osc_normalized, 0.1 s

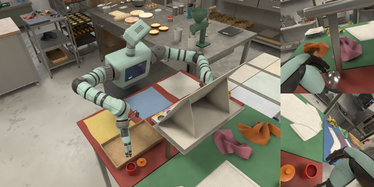R 652 -411 989, 0 0 -100, 87 -50 0, 66, tips 13 1 105, 18 79 105, 4 79 105. L 680 198 907, 18 -51 -84, -94 -33 0, 54, tips 13 -6 104, 18 -73 105, 3 -73 105. Base. Camera 1230 -691 1828, -66 43 -62, 59 80 -7

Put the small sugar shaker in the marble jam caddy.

[0.000, 0.000, 0.000, 0.000, 0.000, 0.000, -0.63, 0.000, 0.000, 0.000, 0.000, 0.000, 0.000, 0.000, 0.000, 0.000, 0.007, -0.013, -0.013, 0.000, 0.000, 0.000, -0.35, 0.000, 0.000, 0.000, 0.000, 0.000, 0.000, 0.000, 0.000, 0.000, 0.000, 0.000, 0.000]
